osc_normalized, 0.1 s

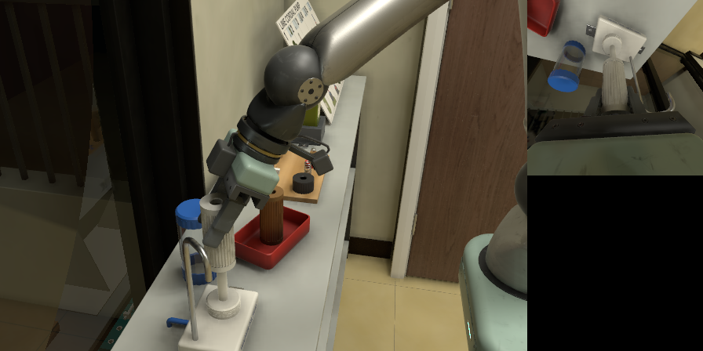R 516 236 169, 45 23 -86, -45 89 0, 41. Camera 317 754 559, 21 -84 -49, -97 -23 -1

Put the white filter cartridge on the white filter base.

[0.000, -0.001, -0.096, 0.000, 0.000, 0.000, 0.45]
